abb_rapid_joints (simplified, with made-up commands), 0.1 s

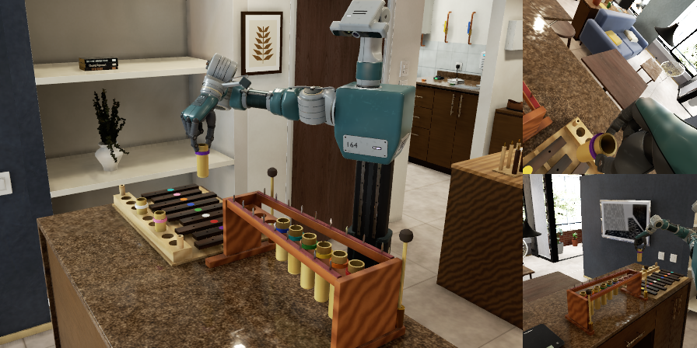R joints 73 90 -47 125 80 -85 44, 427 -345 298, -1 0 -100, 99 -17 -1, 16, tips 15 25 124, 15 67 125, 7 45 62, -10 42 56, -22 42 51. Torso joints 876. Base. Camera 1519 431 663, -83 -45 -32, -48 88 1
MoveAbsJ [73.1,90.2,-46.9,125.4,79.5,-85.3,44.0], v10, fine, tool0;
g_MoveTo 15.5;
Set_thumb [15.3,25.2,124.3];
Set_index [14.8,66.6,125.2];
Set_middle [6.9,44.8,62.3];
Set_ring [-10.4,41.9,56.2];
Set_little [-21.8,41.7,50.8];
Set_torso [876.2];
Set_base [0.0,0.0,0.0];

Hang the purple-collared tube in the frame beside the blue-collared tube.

MoveAbsJ [76.9,77.2,-46.6,126.2,76.0,-94.7,50.5], v600, fine, tool0;
g_MoveTo 0.2;
Set_thumb [16.1,37.5,121.3];
Set_index [17.1,54.9,122.0];
Set_middle [6.9,44.8,62.2];
Set_ring [-10.0,41.5,56.7];
Set_little [-21.4,41.7,50.6];
Set_torso [877.5];
